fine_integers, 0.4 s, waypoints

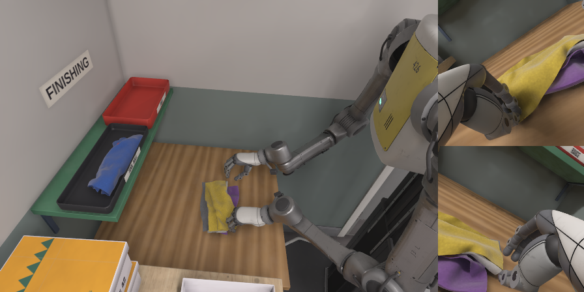R 517 -73 64, 35 18 -92, 92 13 37, 22, tips 15 32 134, 25 70 135, 7 70 135, -11 71 131. L 441 117 14, 27 0 -96, -93 -24 -26, 0, tips 19 -50 131, 25 -59 135, 6 -60 134, -11 -56 132. Base. Camera 363 647 885, 22 -71 -66, -94 -33 4
51653,-7266,6361,18957,22478,5575,2250,1542,3156,13423,2476,7020,13538,669,7033,13524,-1131,7084,13106,44058,11658,1355,-23336,18189,-3253,0,1872,-4984,13089,2521,-5858,13490,601,-6026,13413,-1125,-5648,13163,0,0,0

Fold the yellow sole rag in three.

51645,-7260,6360,18956,22478,5572,2211,1558,3145,13412,2473,7026,13537,661,6967,13563,-1125,7014,13123,44049,11705,3616,-23099,17877,-3636,0,1873,-6217,12635,2317,-4845,13084,615,-5337,13282,-1123,-5375,13166,1,3,0
